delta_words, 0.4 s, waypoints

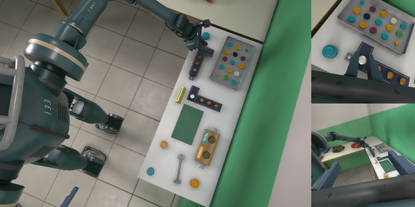R -172 675 -126, 50 8 87, 87 3 -50, 110. L 234 983 508, 65 76 -9, -13 -1 -99, 19. Base. Camera 1847, 0 97 23, 100 0 0

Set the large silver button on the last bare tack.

R right 0 L down 8 away 2 tipaway 0 close 18 B500499500
